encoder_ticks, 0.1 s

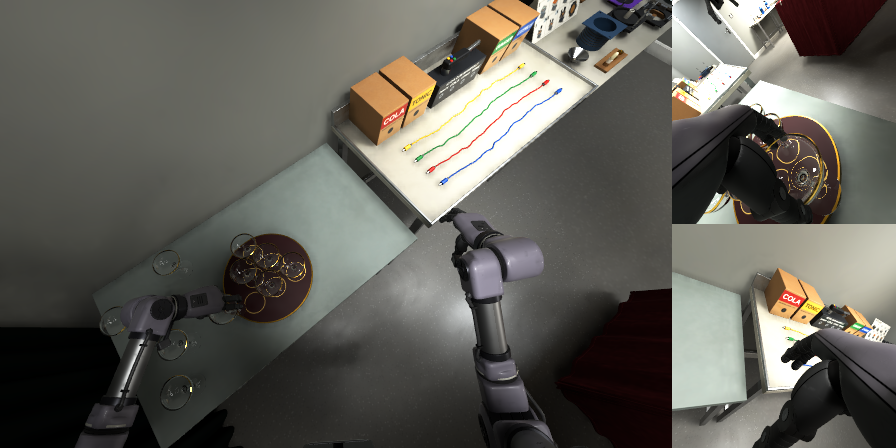R joints -8 16 127 11 -80 10, 421 -320 339, 0 0 -100, 100 0 0, 96, tips 15 -8 124, 26 102 125, 5 103 125, -11 40 66, -27 38 60. L joints -20 34 103 69 -69 -77, 288 341 163, 0 0 -100, -27 96 0, 81, tips 16 -1 125, 25 -99 126, 5 -96 126, -12 -42 57, -28 -39 51. Torso joints 698. Base. Head -3 69. Camera 216 -3 1011, 36 -2 -93, -5 -100 0
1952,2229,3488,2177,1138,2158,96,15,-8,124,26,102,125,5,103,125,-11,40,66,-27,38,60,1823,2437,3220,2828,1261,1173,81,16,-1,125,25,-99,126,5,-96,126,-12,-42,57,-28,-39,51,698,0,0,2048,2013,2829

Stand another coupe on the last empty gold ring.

1952,2230,3488,2178,1138,2158,96,15,-9,124,26,102,126,5,103,126,-11,40,66,-27,37,59,1869,2399,3213,2803,1162,1111,66,17,-15,126,25,-92,128,5,-87,126,-11,-41,57,-27,-39,51,698,0,0,2048,2012,2829
